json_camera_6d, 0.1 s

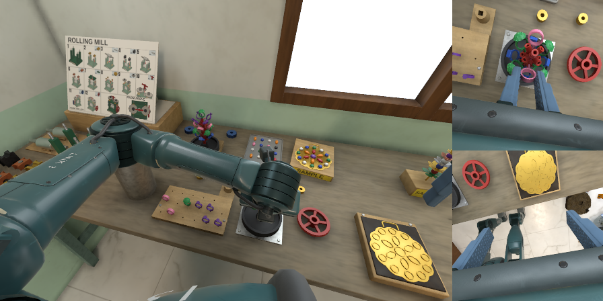R 382 84 299, 0 75 66, 96 18 -21, 110. L 96 133 488, 10 38 92, 97 17 -18, 22. Base. Head 16 41. Camera 547, 0 -75 -66
{"right": {"position": [0.382, 0.084, 0.299], "rotation": [0.274, -0.636, 0.722, 0.962, 0.181, -0.206], "gripper": 0.110}, "left": {"position": [0.096, 0.133, 0.488], "rotation": [0.220, -0.908, 0.356, 0.970, 0.165, -0.179], "gripper": 0.022}, "base": [0.000, 0.000, 0.000], "head": [0.276, 0.721]}

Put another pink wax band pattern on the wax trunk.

{"right": {"position": [0.382, 0.084, 0.299], "rotation": [0.274, -0.636, 0.722, 0.962, 0.180, -0.206], "gripper": 0.110}, "left": {"position": [0.097, 0.134, 0.493], "rotation": [0.220, -0.908, 0.356, 0.970, 0.165, -0.178], "gripper": 0.021}, "base": [0.000, 0.000, 0.000], "head": [0.275, 0.721]}
